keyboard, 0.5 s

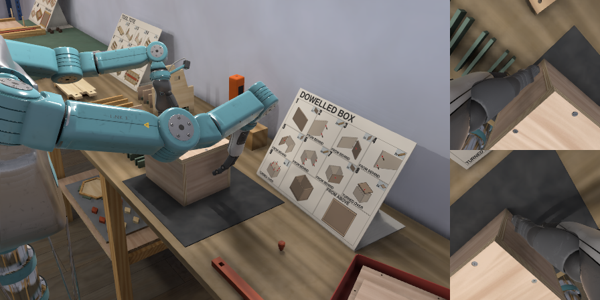R -23 575 1098, -71 35 61, 13 92 -38, 22, tips 68 88 86, 31 121 115, 5 130 121. L -145 575 1248, 45 35 -82, 35 -92 -20, 23, tips 69 -88 87, 31 -122 114, 5 -130 121. Base. Camera 739, 1 48 88, 100 -1 0

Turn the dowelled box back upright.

R> a16 w20 L> d16 s19 q1 x1
